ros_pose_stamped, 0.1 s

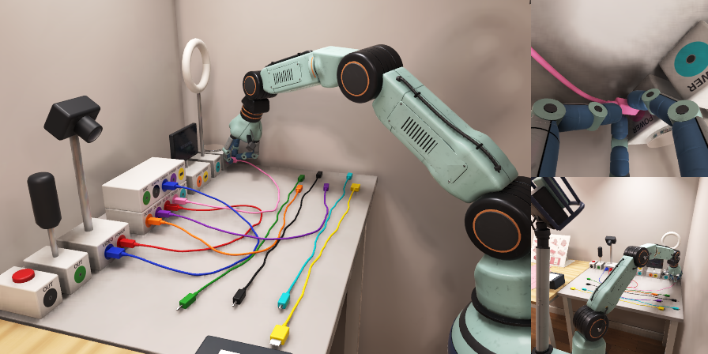R 648 -355 31, 40 -21 -89, 91 6 40, 12, tips 0 -6 133, 15 9 147, -15 9 147. Base. Camera 149 843 446, 30 -89 -35, -95 -32 -2
pose: {position: {x: 0.6483, y: -0.3551, z: 0.0315}, orientation: {x: 0.681, y: 0.694, z: 0.068, w: 0.224}}
gripper: {position: 0.0116}
thumb: {thumb_x: 0.0000, thumb_y: -0.0062, thumb_z: 0.1334}
index: {index_x: 0.0154, index_y: 0.0088, index_z: 0.1467}
middle: {middle_x: -0.0150, middle_y: 0.0088, middle_z: 0.1468}
base: {forward: 0.0000, left: 0.0000, turn_left: 0.000}

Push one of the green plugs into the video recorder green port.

pose: {position: {x: 0.6429, y: -0.3548, z: 0.0385}, orientation: {x: 0.681, y: 0.694, z: 0.068, w: 0.224}}
gripper: {position: 0.0112}
thumb: {thumb_x: 0.0000, thumb_y: -0.0059, thumb_z: 0.1332}
index: {index_x: 0.0157, index_y: 0.0083, index_z: 0.1467}
middle: {middle_x: -0.0148, middle_y: 0.0088, middle_z: 0.1468}
